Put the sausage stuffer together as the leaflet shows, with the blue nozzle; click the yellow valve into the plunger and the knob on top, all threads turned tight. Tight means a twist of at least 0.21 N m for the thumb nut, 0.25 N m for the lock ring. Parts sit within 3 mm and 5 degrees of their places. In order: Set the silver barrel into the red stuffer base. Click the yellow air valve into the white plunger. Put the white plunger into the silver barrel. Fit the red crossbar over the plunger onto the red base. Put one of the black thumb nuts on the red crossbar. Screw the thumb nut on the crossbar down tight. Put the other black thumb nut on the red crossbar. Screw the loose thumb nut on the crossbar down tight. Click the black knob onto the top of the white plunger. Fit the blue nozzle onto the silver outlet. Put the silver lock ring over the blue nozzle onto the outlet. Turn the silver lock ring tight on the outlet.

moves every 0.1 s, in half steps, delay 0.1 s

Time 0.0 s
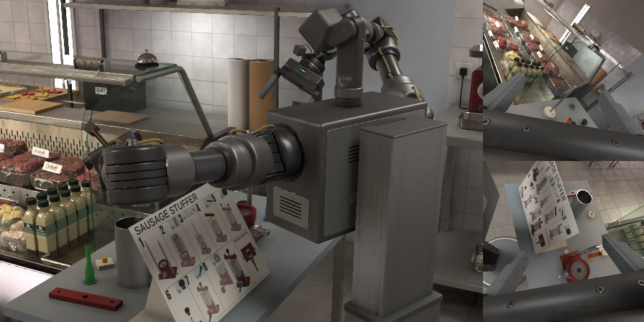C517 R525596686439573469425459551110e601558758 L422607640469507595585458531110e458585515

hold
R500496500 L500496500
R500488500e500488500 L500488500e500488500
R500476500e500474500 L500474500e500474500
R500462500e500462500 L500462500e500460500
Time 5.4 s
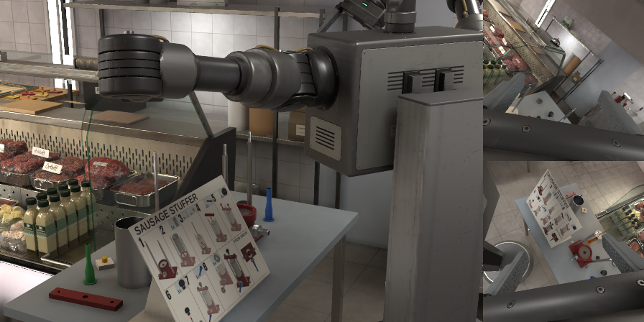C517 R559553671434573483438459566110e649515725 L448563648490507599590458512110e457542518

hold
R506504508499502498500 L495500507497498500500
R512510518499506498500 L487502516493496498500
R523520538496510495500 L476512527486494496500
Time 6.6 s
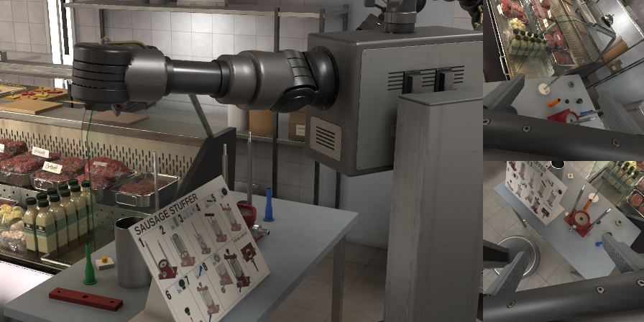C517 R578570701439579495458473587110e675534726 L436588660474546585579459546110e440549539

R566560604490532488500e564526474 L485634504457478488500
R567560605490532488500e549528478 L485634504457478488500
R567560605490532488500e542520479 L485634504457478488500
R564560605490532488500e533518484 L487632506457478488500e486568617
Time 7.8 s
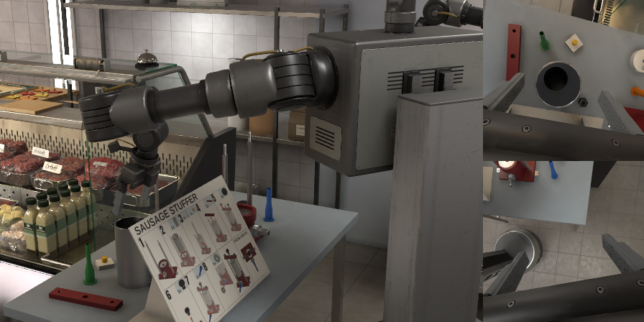C517 R616605760460591508516499599110e692545719 L429656662470594518546498589110e431579594

R517514527499508496500
R507504512
R501500504500502500500
hold
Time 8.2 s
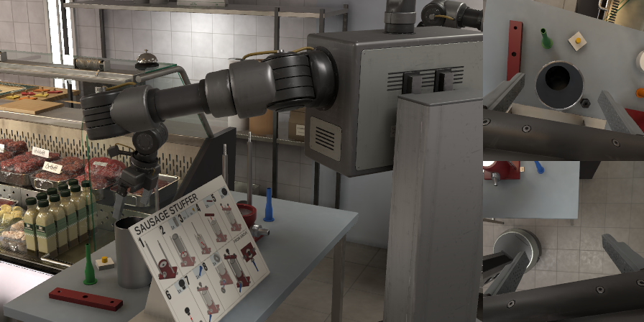C517 R620609767463593508523500597110e690545720 L428658662470594516546500589110e431579595

hold
hold
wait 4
L500504500
L499512498e502498506
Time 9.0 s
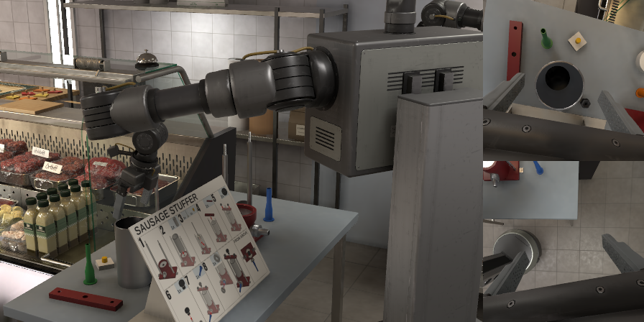C517 R620608767463593509524500597110e691545720 L428658662470594516546500589110e431579595

L497524500e502496509
L496534501500500500500
L496546501
L494554499
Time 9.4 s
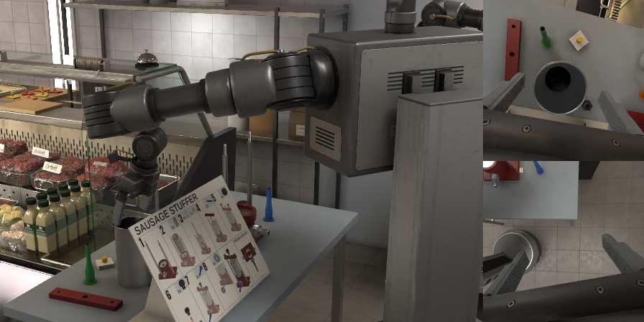C517 R620608767463593509524500597110e691545720 L428663662470594515546500589110e431579596

L494552499
L497544500
L498530501500500500500
L500518500
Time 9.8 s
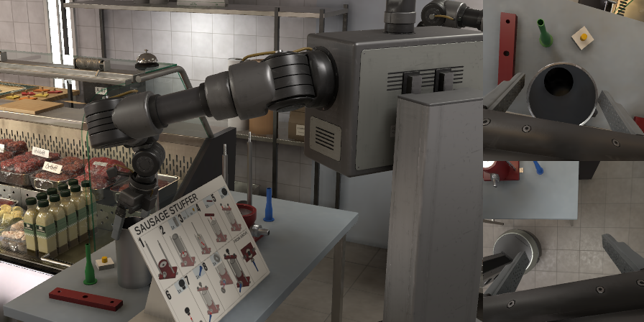C517 R620608767463593509524500597110e691545720 L427673662470594515546500589110e432583596

L500508500
hold
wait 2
L500500500500500500460
L500500500500500500460
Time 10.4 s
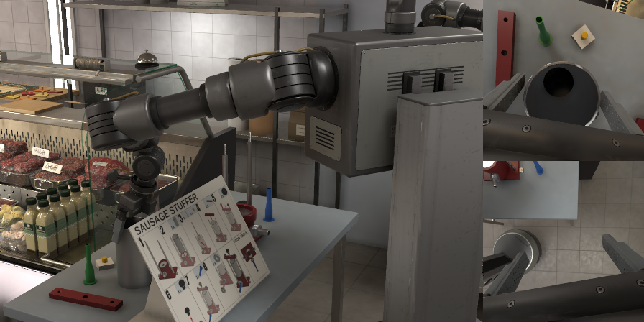C517 R620608767463593509524500597110e691545720 L427675662470594515546500589110e433585597

L500500500500500500460
L500500500500500500460
L500498500500500500490
L500498500500500500490
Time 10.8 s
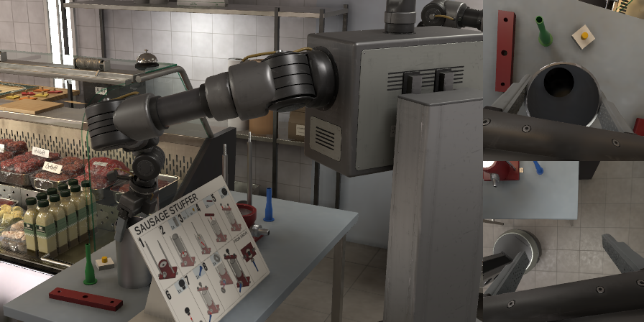C517 R620608767463593509524500597110e691545720 L427675662470594515546500589088e433585597

L500494500500500500490
R500498500 L500484500
L500462500
L500436500
L503412500
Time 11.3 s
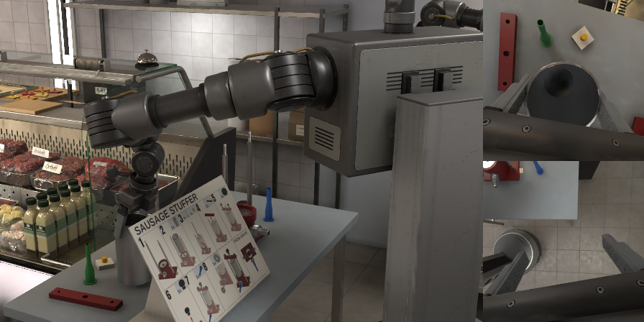C517 R619608767463593509524500597110e691545720 L427671662471594515546500589088e432583597

L503398500e489434506
L503396500e489418509
L500404500e491422505
L502424499500500500500e497440505
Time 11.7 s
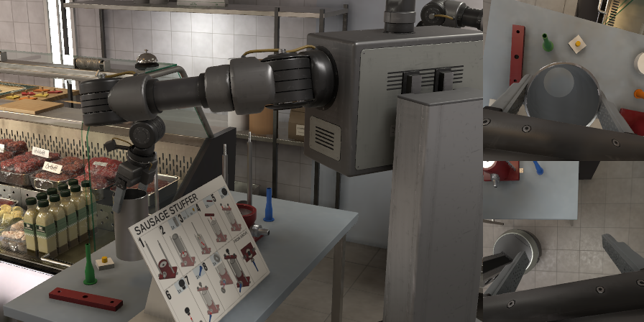C517 R620608767463593509524500597110e690545720 L427652662471594515546500589088e430572597

L500446500e497454503
L502468499e500470503
hold
hold
